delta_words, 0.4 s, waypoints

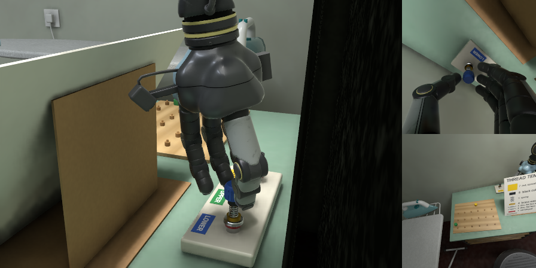R 46 222 446, 19 98 6, -32 1 95, 34, tips 0 -30 176, 30 27 178, 0 28 178, -30 27 178. Camera 1077, 1 34 94, 100 -2 0

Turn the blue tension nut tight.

R down 1 near 2 ccw 26 close 1t500500500i500501500m500500500r500500500
